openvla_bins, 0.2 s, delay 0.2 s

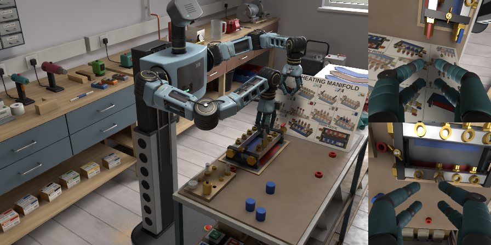R 338 19 1513, 4 89 45, 51 -41 76, 27, tips 18 -22 131, 19 22 131, -19 21 131, -19 -21 131. L 491 -146 1694, 1 89 45, -88 -21 42, 15, tips 19 15 131, 19 -16 131, -19 -15 131, -19 16 131. Base. Camera 889, -2 -89 -46

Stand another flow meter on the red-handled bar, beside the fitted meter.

86 150 116 126 80 104 58 128 124 130 128 138 132 128 136 132 128 118 132 128 128 128 128 127 126 33 128 128 128 128 128 128 128 128 128 128 128 128 128 128 128
